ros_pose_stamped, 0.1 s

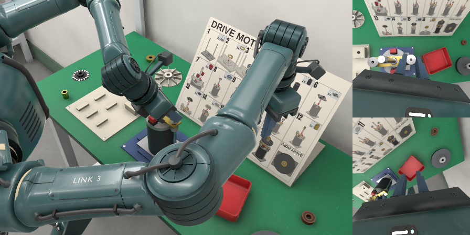R 559 -240 1046, -1 0 -100, 2 -100 0, 26. L 435 -71 983, 56 6 -83, 9 -100 -1, 23. Base. Camera 186 -603 1587, 30 62 -73, 90 -43 0
right_pose: {position: {x: 0.5587, y: -0.2397, z: 1.0455}, orientation: {x: 1.000, y: 0.009, z: -0.004, w: 0.001}}
right_gripper: {position: 0.0258}
left_pose: {position: {x: 0.4347, y: -0.0710, z: 0.9828}, orientation: {x: -0.955, y: -0.045, z: -0.294, w: 0.017}}
left_gripper: {position: 0.0228}
base: {forward: 0.0000, left: 0.0000, turn_left: 0.000}

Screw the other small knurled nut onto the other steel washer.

right_pose: {position: {x: 0.5587, y: -0.2395, z: 1.0454}, orientation: {x: 1.000, y: 0.009, z: -0.004, w: 0.001}}
left_pose: {position: {x: 0.4347, y: -0.0710, z: 0.9798}, orientation: {x: -0.955, y: -0.045, z: -0.294, w: 0.016}}
left_gripper: {position: 0.0000}
